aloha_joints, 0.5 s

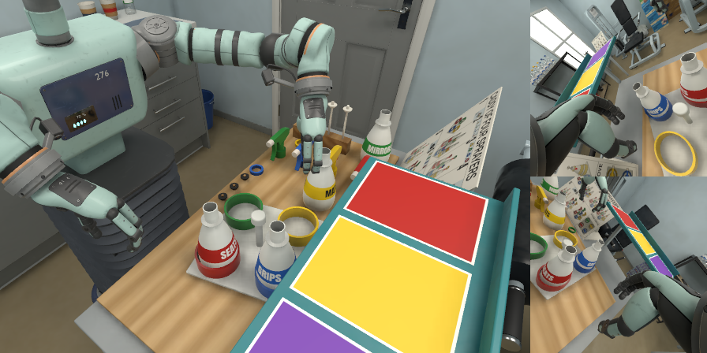R joints 60 68 -23 128 108 -111 80, 453 -201 255, 0 0 -100, 94 34 0, 48, tips 13 9 105, 20 70 105, 5 70 106. L joints 79 51 -42 88 108 -89 27, 584 119 242, 1 0 -100, -65 76 -1, 38, tips 13 -14 104, 20 -64 106, 6 -65 105. Torso joints 231. Base. Camera 792 -306 607, -44 61 -66, 82 57 -2
[1.370, 0.883, -0.737, 1.543, 1.882, -1.556, 0.466, 0.47, 0.013, -0.014, 0.104, 0.020, -0.064, 0.106, 0.006, -0.065, 0.105, 1.053, 1.192, -0.394, 2.235, 1.894, -1.930, 1.403, 0.60, 0.013, 0.009, 0.105, 0.020, 0.070, 0.105, 0.005, 0.070, 0.106, 0.231, 0.000, 0.000, 0.000]

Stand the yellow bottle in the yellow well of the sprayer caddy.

[1.142, 1.113, -0.597, 1.633, 1.951, -1.526, 0.342, 0.47, 0.012, -0.014, 0.104, 0.020, -0.064, 0.106, 0.006, -0.065, 0.105, 1.048, 1.189, -0.396, 2.234, 1.887, -1.929, 1.400, 0.59, 0.013, 0.009, 0.105, 0.020, 0.070, 0.105, 0.005, 0.070, 0.106, 0.232, 0.000, 0.000, 0.000]
